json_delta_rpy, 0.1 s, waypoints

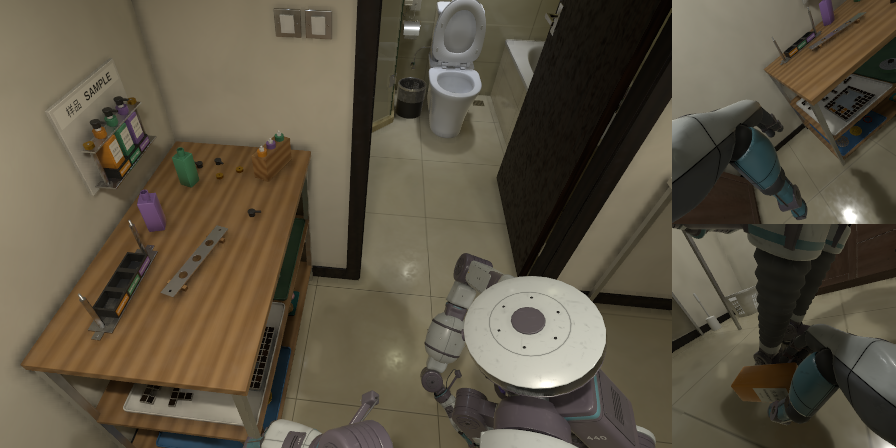R 114 -194 120, -76 -15 -64, -25 97 7, 70, tips 22 12 153, 34 103 155, 9 103 155. L 608 307 906, 0 0 -100, -100 0 0, 119, tips 22 14 152, 30 -130 154, 6 -130 154. Base. Camera 469 509 1761, 21 -68 -70, -95 -31 1

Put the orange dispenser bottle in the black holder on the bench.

{"right": {"position": {"x": -3.0, "y": -1.4, "z": -1.6}, "rotation": {"roll": 0.0, "pitch": -0.1, "yaw": 0.1}, "thumb": {"thumb_x": 0.1, "thumb_y": -0.3, "thumb_z": -0.3}, "index": {"index_x": -0.4, "index_y": 0.4, "index_z": -0.4}, "middle": {"middle_x": 0.0, "middle_y": 0.1, "middle_z": 0.0}}, "left": {"position": {"x": 0.2, "y": 0.1, "z": 0.4}, "rotation": {"roll": 0.2, "pitch": -0.2, "yaw": -0.1}}, "base": {"forward": 0.7, "left": 0.0, "turn_left": 0.0}}
